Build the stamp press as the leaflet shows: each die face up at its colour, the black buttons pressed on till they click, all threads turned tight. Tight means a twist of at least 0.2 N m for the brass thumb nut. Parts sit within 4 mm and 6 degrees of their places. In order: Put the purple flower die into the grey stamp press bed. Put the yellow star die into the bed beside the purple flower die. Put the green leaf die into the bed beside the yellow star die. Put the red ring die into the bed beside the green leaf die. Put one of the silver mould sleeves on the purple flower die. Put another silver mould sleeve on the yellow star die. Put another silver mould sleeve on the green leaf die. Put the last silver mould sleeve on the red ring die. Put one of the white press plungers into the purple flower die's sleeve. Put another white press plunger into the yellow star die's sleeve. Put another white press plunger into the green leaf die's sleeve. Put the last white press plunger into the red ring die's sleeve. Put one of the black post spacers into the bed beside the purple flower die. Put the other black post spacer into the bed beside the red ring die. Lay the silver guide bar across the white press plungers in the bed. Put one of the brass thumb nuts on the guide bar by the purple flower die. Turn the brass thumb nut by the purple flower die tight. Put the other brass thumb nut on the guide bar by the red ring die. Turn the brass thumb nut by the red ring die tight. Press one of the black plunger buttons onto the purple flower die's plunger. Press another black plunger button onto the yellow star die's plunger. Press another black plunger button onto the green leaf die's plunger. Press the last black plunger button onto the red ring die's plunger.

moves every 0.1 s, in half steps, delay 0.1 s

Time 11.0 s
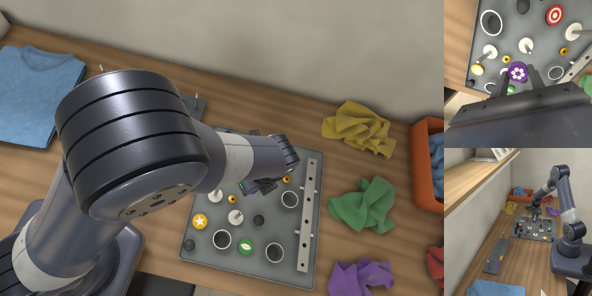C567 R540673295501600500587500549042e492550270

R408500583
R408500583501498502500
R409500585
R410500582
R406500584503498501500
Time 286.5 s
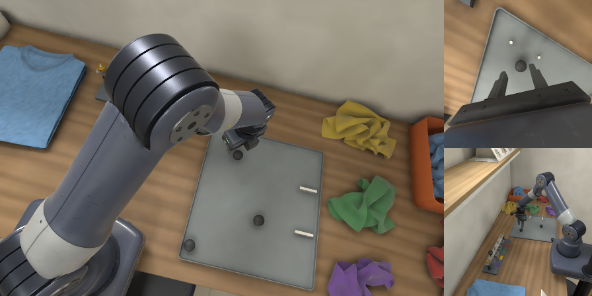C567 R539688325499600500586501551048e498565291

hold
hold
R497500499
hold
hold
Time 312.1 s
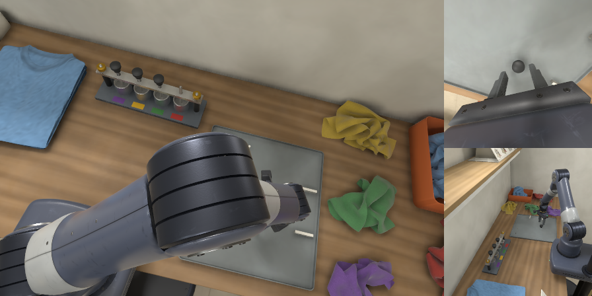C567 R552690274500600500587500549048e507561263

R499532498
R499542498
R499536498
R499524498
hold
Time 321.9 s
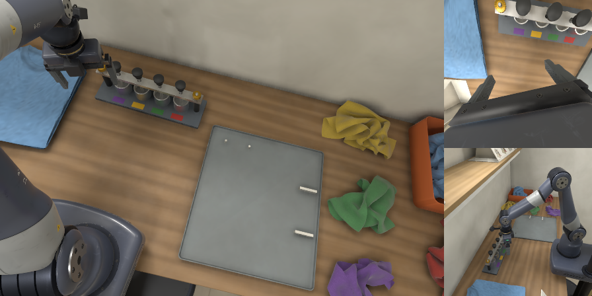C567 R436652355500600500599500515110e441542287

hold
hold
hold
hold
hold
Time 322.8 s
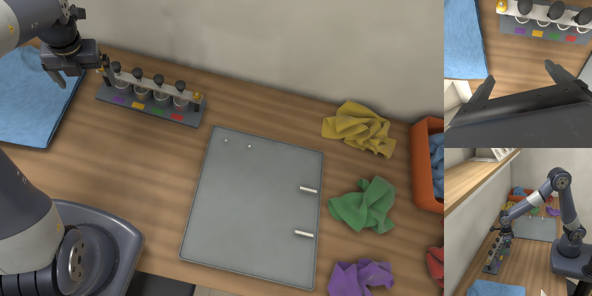C567 R436652355500600500599500515110e440542287

done
